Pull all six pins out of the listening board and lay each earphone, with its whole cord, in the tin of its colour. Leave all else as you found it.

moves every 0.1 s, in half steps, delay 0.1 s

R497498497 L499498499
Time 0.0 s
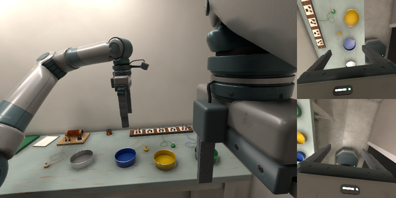C515 R527550281500600500503500400128e494508207 L480552378500600500504500400128e399496403

R497496497 L497496497
R497490497e501494504 L497490497e504492499
R499480499e501484504 L497480497e503482500
R499468499e501472504 L497468497e503470500
R499458499e501462504 L497458497e504460502
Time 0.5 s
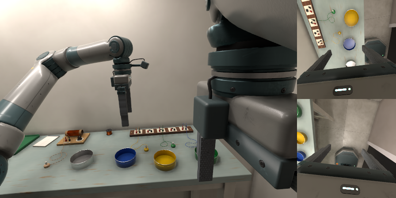C515 R527547281500600500503500400128e493506207 L480550378500600500503500400128e399494403

R497450497e501452504 L499448499e504450502
R497440497e500444506 L499438499e504442499
R497430497e498440507 L499428499e504436496
R497426497e497438508 L497426497e503436495
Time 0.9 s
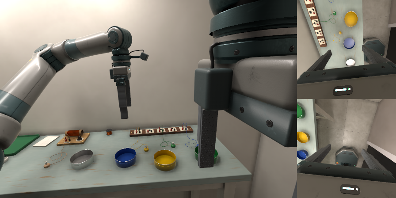C515 R527539280500600500503500400128e493497207 L480541378500600500504500400128e400485403

R497430500e497440508 L497430497e503438497
R497436500e500442506 L499436499e504440499
R499436499e500442506 L499436499e504440499
R497440497e501444504 L499440499e503442500
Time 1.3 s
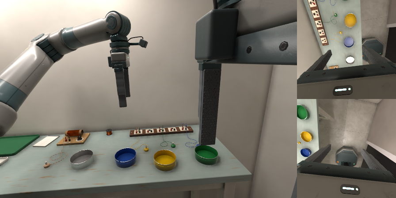C515 R527528281500600500503500400128e493488207 L480531378500600500503500400128e400475402

R497440497e501444504 L497438497e504442499
R497442497e501446504 L497440497e503444500
R497444497e501446504 L497442497e504444502
R497442497e501446504 L499442499e503444500
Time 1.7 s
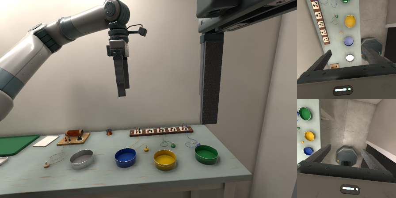C515 R527519281500600500503500400128e493479207 L480522378500600500504500400128e399466402

R497442497e501446504 L499442499e503444500
R497442497e501446504 L499442499e504444499
R497440497e500446506 L497440497e504444499
R497442497e500446506 L497440497e504444499
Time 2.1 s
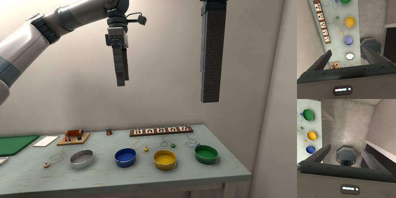C515 R527510281500600500503500400128e493470207 L480513378500600500503500400128e399457402

R497442497e500446506 L497442497e504446499
R497444497e501448504 L497444497e504446502
R499444499e501446504 L497442497e504444502
R499442499e501446504 L497440497e504442502
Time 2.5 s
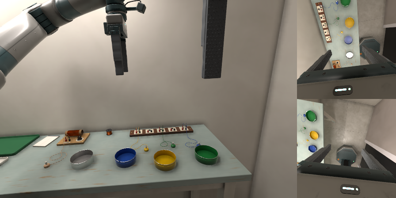C515 R527502281500600500503500400128e493461207 L480504378500600500504500400128e399449402

R497440497e501444504 L497440497e504442499
R497440497e501446504 L497442497e504442499
R497440497e500444506 L497440500e504442499
R497440497e500444506 L497438500e504442499
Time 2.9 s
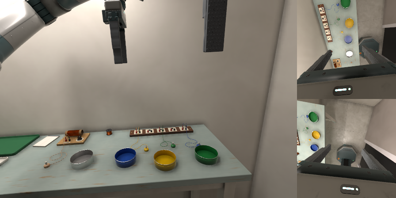C515 R527492281500600500503500400128e493452207 L480495378500600500503500400128e399440402

R496442498e500446506 L499440499e504444499
R496444498e500448506 L497442497e506446500
R497446497e501450504 L497446497e506446500
R497444497e501448504 L497444497e504446502
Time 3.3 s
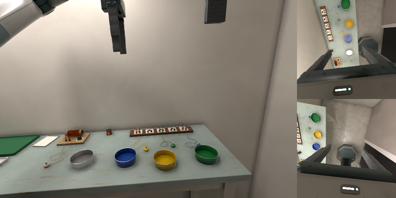C515 R527484281500600500503500400128e493443207 L480486378500600500503500400128e399431402

R497446497e503448503 L497448497e504446502
R497452497e504450502 L497452497e505448503
R497462497e504462502 L497462497e505458503
R497474497e503474503 L497472497e504472502
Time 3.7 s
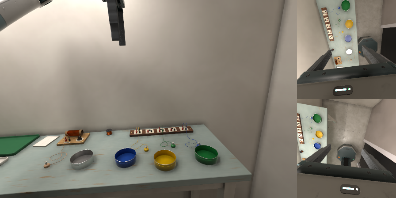C515 R527476281500600500503500400128e493435206 L480479378500600500504500400128e399423403

hold
hold
hold
hold
E500510
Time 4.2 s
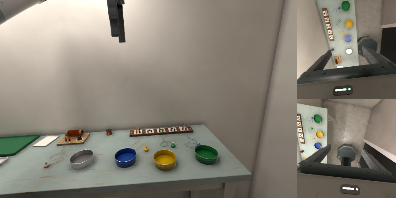C515 R527475281500600500503500400128e493433206 L480477378500600500504500400128e399421403

E500532
E500557
E500570
E500560
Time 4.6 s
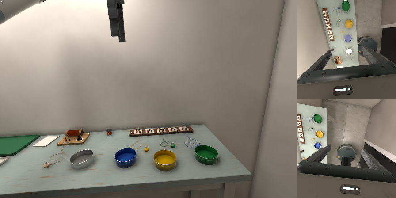C515 R527475281500600500503500400128e493433206 L480477378500600500503500400128e399421403

hold
hold
hold
hold
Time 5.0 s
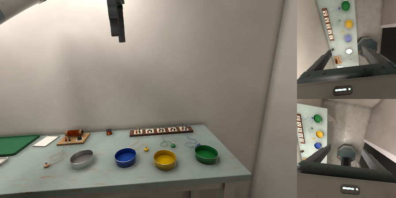C515 R527475281500600500503500400128e493433206 L480477378500600500503500400128e399421403

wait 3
L496498498
L496500501
L494504508500498500500
L492510518500494497500e493510507
L488516529500492497500e485514511
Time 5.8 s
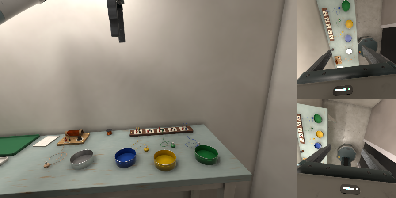C515 R527475281500600500503500400128e493433206 L480478379500600500504500400128e399422403

L486522539500490497500e478520514
L482528549500488497500e476528518
L480536556500486497500e473534521
L478546560499486496500e468542524
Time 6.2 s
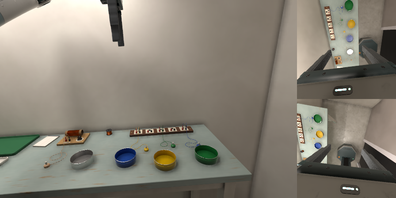C515 R527475281500600500503500400128e493433206 L478482385501600499510499400128e394426406

L477556564497484497500e466546525
L475566565497484497500e467554526
L474574567499484499500e469560528
L475586562499486499500e470568529
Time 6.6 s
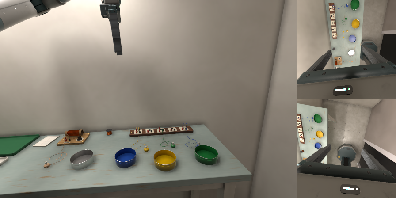C515 R527475281500600500503500400128e493433206 L475491396503600498518497402128e388434410

L476594557497486500500e476574530
L477602550497488500500e480578529
L481610541496490501500e487582528
L487616530496494501500e494588527
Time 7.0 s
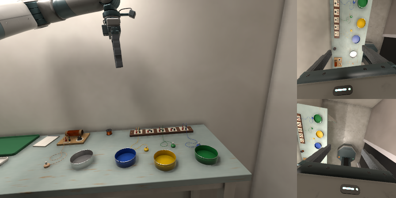C515 R527475281500600500503500400128e494433206 L472506405504600496525495403128e383446415

L492620521497496503500e504590526
L499620511497498503500e511594525
L506620500499502501500e519590521
L510618491499504501500e527592519
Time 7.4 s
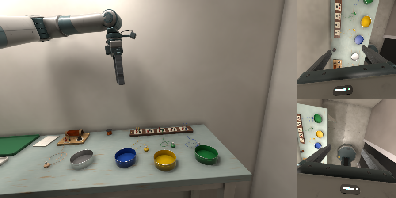C515 R527475281500600500503500400128e494433206 L471525409503600493528493404128e384460419

L517614483500508503500e530586516
L521606476501510501500e543578512
L526600469503512503500e545572511
L527592465504512502500e549566510
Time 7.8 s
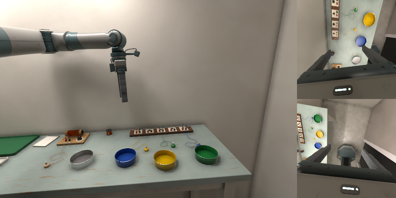C515 R527475281500600500503500400128e493433206 L474544407502600492524492403128e388472421

L530582462504514502500e552558504
L530572462506514500500e552550502
L530564465506516500500e551542500
L529556466506514500500e548538500
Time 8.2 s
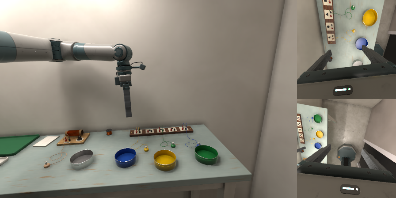C515 R527475281500600500503500400128e493433206 L479557402500600494517495402128e396480421

Re500500508 L527548468506514500500e547530498
L524540470504512499500e543524497
L523532474506512497500e540520497
L521526476506512497500e538514498
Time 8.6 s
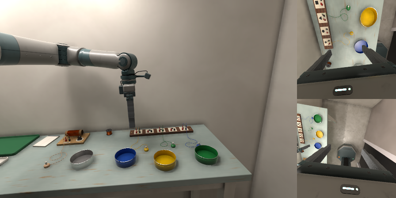C515 R527475281500600500503500400128e493433206 L483565397499600497510497401128e402484421

L515520481504510499500e531512496
L511514485e526506499
L505508490503504500500
hold
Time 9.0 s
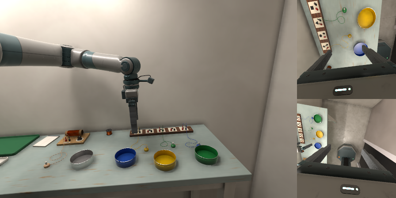C515 R527475281500600500503500400128e493433206 L486569394500600499504499400128e406485420

L500498497
hold
hold
hold
hold
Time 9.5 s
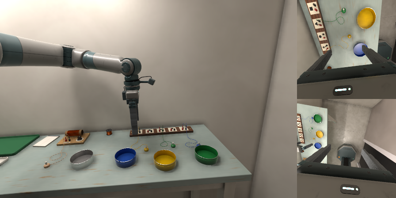C515 R527475281500600500503500400128e493433206 L486569394500600500504500400128e407485420

L496496496
hold
hold
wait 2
L498498515500500500460
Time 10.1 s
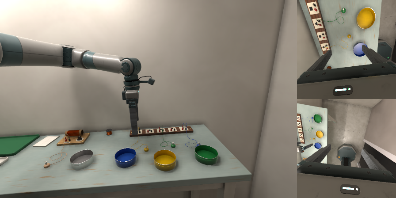C515 R527475281500600500503500400128e493433206 L486569394500600500504500400128e406485420

L495502537500500500460
L493510568500500500460
L493520592500500500460
L493530606500502500460
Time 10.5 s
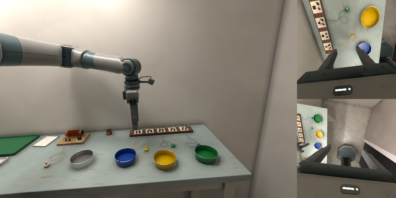C515 R527475281500600500503500400128e493433206 L485570402499600500504500400050e404485421

L494536607501500499474
L495536593501500499500
L495530572
L496518544
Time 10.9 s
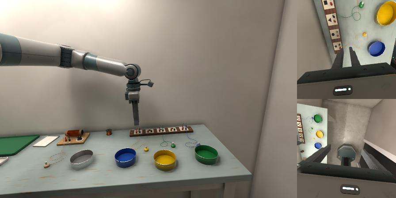C515 R527475281500600500503500400128e493433206 L485576418500600499504499400024e403485421

hold
L498500507
hold
hold
hold
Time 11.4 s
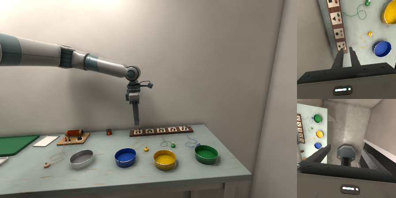C515 R527475281500600500503500400128e493433206 L485578421500600500504500400024e403485421

L500508508
L499520517
L500532521
L499538517500502500500
L499540511
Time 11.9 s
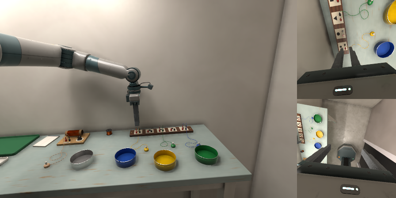C515 R527475281500600500503500400128e493433206 L485581423500600500504500400024e404486421

L498540504
L497538500
L497534500
L499522499
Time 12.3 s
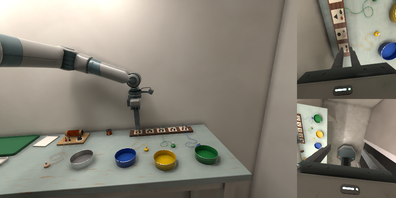C515 R527475281500600500503500400128e493433206 L485588424500600500503500400024e406488420

hold
hold
hold
L497498497501500499476
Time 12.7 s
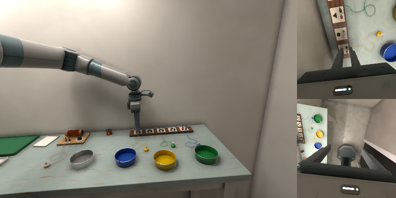C515 R527475281500600500503500400128e493433206 L485590424500600500503500400024e406489420

hold
hold
hold
hold
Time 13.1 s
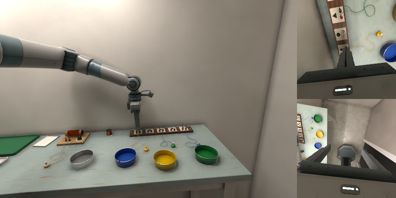C515 R527475280500600500503500400128e493433206 L485590424500600500503500400003e406489420

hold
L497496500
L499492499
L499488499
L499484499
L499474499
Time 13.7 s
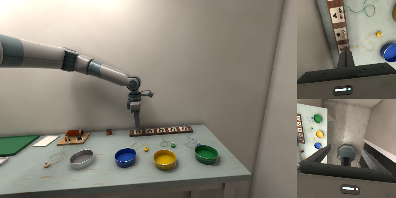C515 R527475281500600500503500400128e493433206 L485590424500600500503500400003e406489420

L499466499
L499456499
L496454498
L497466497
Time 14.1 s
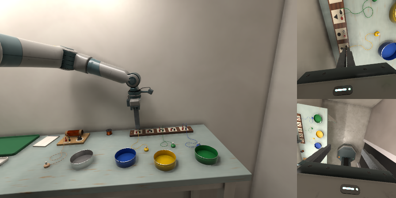C515 R527474280500600500503500400128e493433206 L485584424500600500503500400004e404487421

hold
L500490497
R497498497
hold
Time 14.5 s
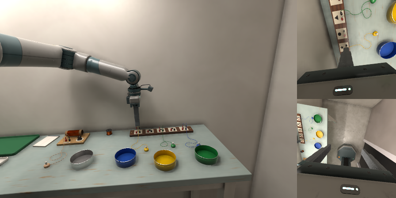C515 R527475281500600500503500400128e493433206 L485582424500600500503500400000e404486421

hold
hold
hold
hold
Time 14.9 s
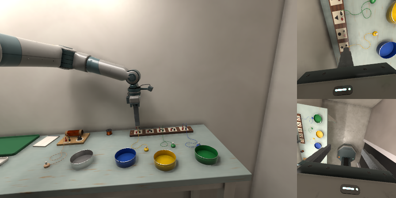C515 R527475281500600500503500400128e493433206 L485582424500600500503500400000e404487421

hold
L500478492
L504458483500504500500
L509430468500528500500
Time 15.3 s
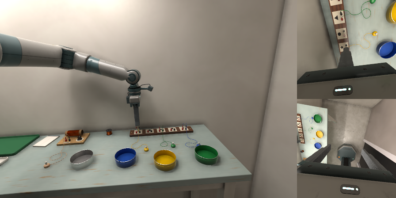C515 R527475281500600500503500400128e493433206 L485580423500600500503500400000e404486421

L513414454500554500500
L518402439500576500500
L520398429500586500500
L523396421500590500500
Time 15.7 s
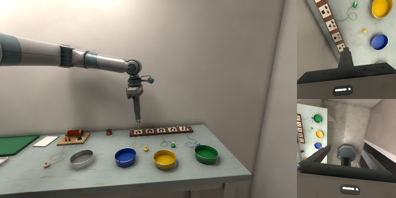C515 R527475281500600500503500400128e493433206 L488566415501600500469501405000e403484421

L523396415499592501500
L525396414499592501500
L525396414499592501500e551494494
L524396419500592500500e556492493
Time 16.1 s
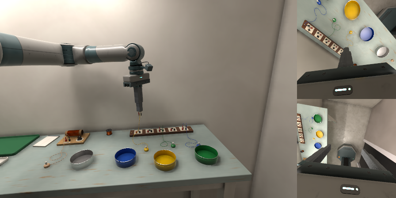C515 R527475281500600500503500400128e493433206 L492551402500600500427500431000e408484420

L523394423500592500500e557488492
L518396436500590500500e553490490
L513394445500590500500e553486490
L512390460500590500500e550484487
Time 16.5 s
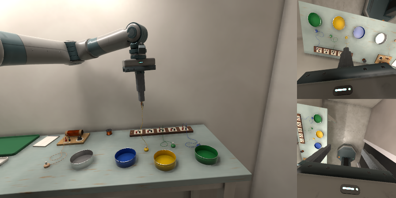C515 R527475281500600500503500400128e493433206 L496534392500600500403500475000e416482419

L515386468500592500500e552478486
L519394470500592500500
L525408465500592500500
L532432455501592501500
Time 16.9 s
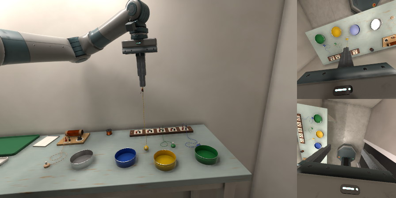C515 R527475281500600500503500400128e493433206 L499518387500600500403500524000e424479417

L540452448501590501500e574484474
L544472442500590500500e568478474
L547484439500590500500e561478475
L547492439500592500500e560476474
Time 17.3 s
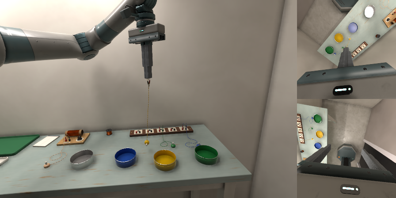C515 R527475281500600500503500400128e493433206 L506512379499600500426500567000e434475413

L546496440500592500500e558478472
L543498446499592499500e554484473
L535498452499590499500e539476478
L528496462499592499500e534480481
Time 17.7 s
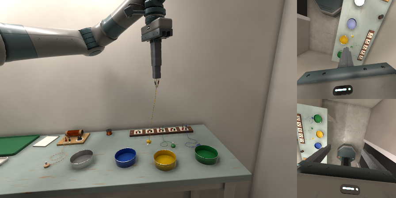C515 R527475281500600500503500400128e493433206 L513512370499600500468500595000e443472409

L520496471500586497500
L512496481500564497500
hold
hold
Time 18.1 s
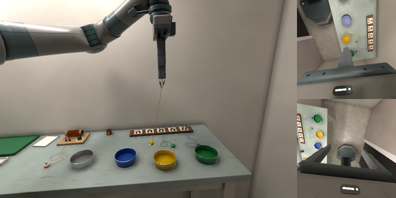C515 R527475281500600500503500400128e493433206 L516512367500600500506500600000e445470408

L497498497500504500500
hold
hold
hold
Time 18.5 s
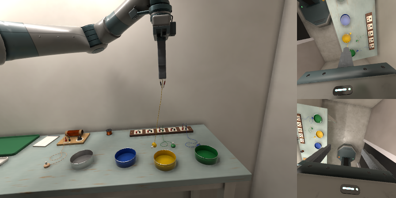C515 R527475281500600500503500400128e493433206 L516512367500600500508500600000e445470408

hold
hold
hold
hold
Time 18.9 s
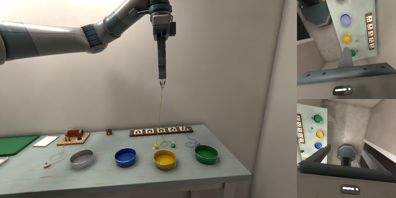C515 R527475281500600500503500400128e493433206 L516512367500600500508500600000e445470408

hold
hold
hold
hold
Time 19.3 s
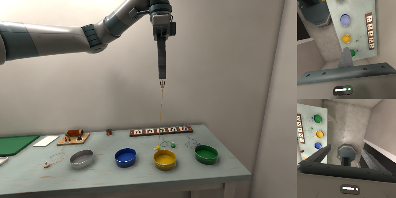C515 R527475281500600500503500400128e493433206 L516512367500600500508500600000e445470408

hold
hold
hold
hold
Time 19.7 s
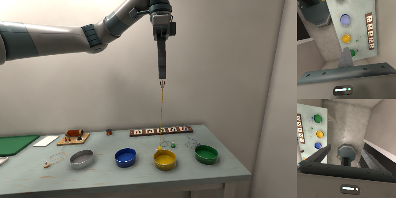C515 R527475281500600500503500400128e493433206 L516512367500600500508500600000e445470408

hold
hold
hold
hold
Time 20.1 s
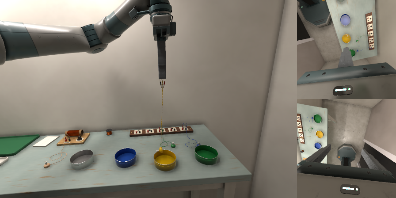C515 R527475281500600500503500400128e493433206 L516512367500600500508500600000e445470408

hold
hold
hold
hold
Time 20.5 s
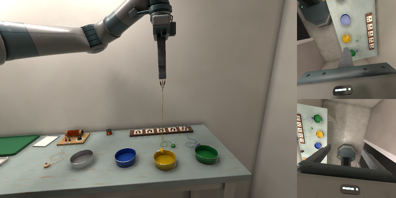C515 R527475281500600500503500400128e493433206 L516512367500600500508500600000e445470408

hold
hold
hold
hold
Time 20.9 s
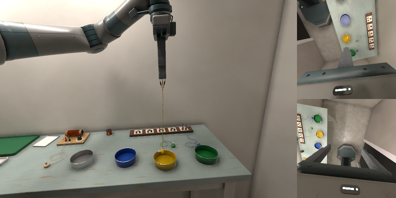C515 R527475281500600500503500400128e493433206 L516512367500600500508500600000e445470408

hold
hold
hold
hold
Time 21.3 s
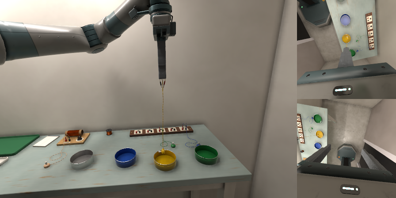C515 R527475281500600500503500400128e493433206 L516512367500600500508500600000e445470408

hold
hold
hold
hold
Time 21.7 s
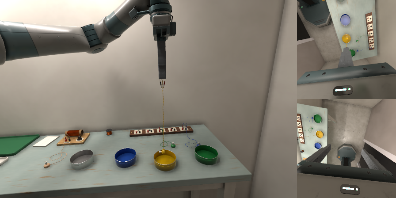C515 R527475281500600500503500400128e493433206 L516512367500600500508500600000e445470408

hold
hold
hold
L503504503500454500500
